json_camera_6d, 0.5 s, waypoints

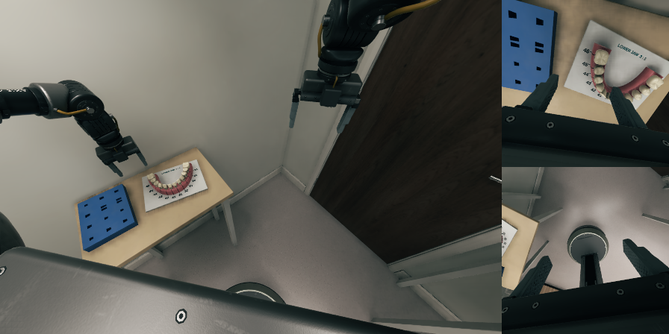R 166 -108 452, 0 64 77, 98 14 -11, 110. L -459 3 686, 0 64 76, 80 -46 38, 80. Base. Camera 701, 0 -64 -77
{"right": {"position": [0.166, -0.108, 0.452], "rotation": [0.176, -0.758, 0.628, 0.984, 0.135, -0.112], "gripper": 0.110}, "left": {"position": [-0.459, 0.003, 0.686], "rotation": [-0.596, -0.614, 0.517, 0.803, -0.456, 0.384], "gripper": 0.080}, "base": [0.000, 0.000, 0.000]}

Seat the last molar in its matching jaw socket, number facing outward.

{"right": {"position": [0.165, -0.108, 0.451], "rotation": [0.176, -0.760, 0.626, 0.984, 0.135, -0.113], "gripper": 0.110}, "left": {"position": [-0.490, 0.091, 0.597], "rotation": [-0.596, -0.612, 0.520, 0.803, -0.455, 0.385], "gripper": 0.080}, "base": [0.000, 0.000, 0.000]}
